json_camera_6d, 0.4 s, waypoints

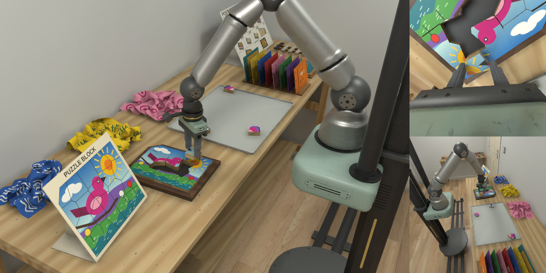R -40 41 1402, -1 85 53, -52 -46 72, 49. Base. Camera 1651, 1 -85 -53
{"arm": {"position": [-0.040, 0.041, 1.402], "rotation": [-0.857, 0.270, -0.439, -0.515, -0.459, 0.724], "gripper": 0.049}, "base": [0.000, 0.000, 0.000]}

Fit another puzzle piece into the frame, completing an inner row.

{"arm": {"position": [-0.062, 0.063, 1.387], "rotation": [-0.737, 0.354, -0.576, -0.676, -0.398, 0.620], "gripper": 0.045}, "base": [0.000, 0.000, 0.000]}
